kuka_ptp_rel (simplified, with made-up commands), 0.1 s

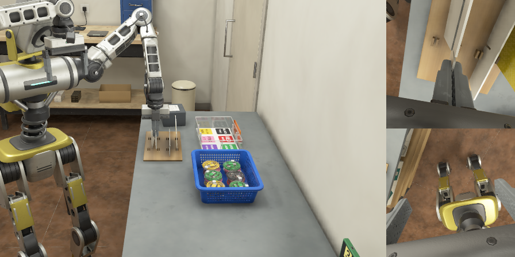R joints 140 11 -89 92 -40 97 -95, 278 22 419, 0 0 -100, 0 -100 0, 110. L joints -4 127 -34 133 -81 39 -8, 250 399 90, 0 1 -100, 58 81 1, 1. Torso joints 447. Base. Camera 1459 -545 805, -66 63 -41, 68 73 4

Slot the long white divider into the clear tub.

L: PTP_REL {A1 0.33, A2 0.51, A3 0.04, A4 0.88, A5 -0.11, A6 -0.06, A7 0.69}
L: GRIP(0.2)
